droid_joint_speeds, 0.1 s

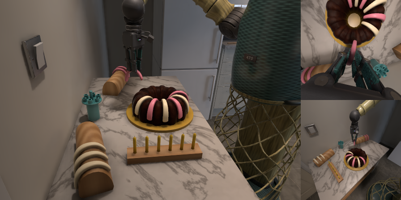R joints 138 39 37 115 -63 -62 -63, 664 -220 197, 1 -1 -100, 90 43 0, 18. Torso joints 662. Base. Camera 1012 528 462, -45 -77 -46, -87 49 2

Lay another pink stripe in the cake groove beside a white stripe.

[-0.31, -0.14, 0.32, -0.03, -0.18, -0.01, -1.07, 0.88, 0.011, 0.000, 0.000, 0.00]
